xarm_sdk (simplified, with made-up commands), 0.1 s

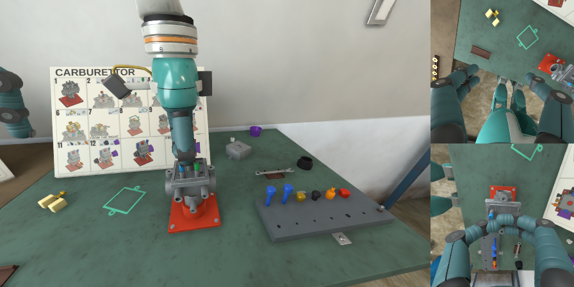R 406 6 142, 0 0 -100, 99 10 0, 0, tips 0 -9 129, 12 0 126, -12 10 131. L 369 235 219, 1 0 -100, 34 -94 0, 80, tips 0 49 146, 12 -48 146, -12 -48 146. Base. Head -9 29. Camera 198 -13 281, 87 -13 -48, -15 -99 0
right.set_servo_cartesian([405.6, 6.0, 142.2, 179.8, 0.0, 95.9])
right.set_gripper_position(0)
right.move_thumb(0.0, -8.8, 129.0)
right.move_index(11.5, -0.3, 126.0)
right.move_middle(-11.5, 9.5, 131.1)
left.set_servo_cartesian([369.1, 235.3, 219.2, 179.7, -0.3, 20.1])
left.set_gripper_position(539)
left.move_thumb(0.0, 49.1, 145.7)
left.move_index(11.5, -48.0, 146.5)
left.move_middle(-11.5, -48.0, 146.5)
base.move(0.0, 0.0, 0.0)
head.move(-8.6, 28.6)

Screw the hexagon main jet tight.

right.set_servo_cartesian([409.6, 5.4, 142.2, 179.8, 0.0, 67.9])
right.move_thumb(0.0, 8.7, 115.9)
right.move_index(11.5, -7.8, 121.6)
right.move_middle(-11.5, -8.8, 119.9)
left.set_servo_cartesian([369.4, 235.2, 219.1, 179.8, -0.3, 20.1])
left.set_gripper_position(543)
left.move_thumb(0.0, 49.4, 145.7)
left.move_index(11.5, -47.7, 146.3)
left.move_middle(-11.5, -47.7, 146.3)
head.move(-8.4, 28.6)
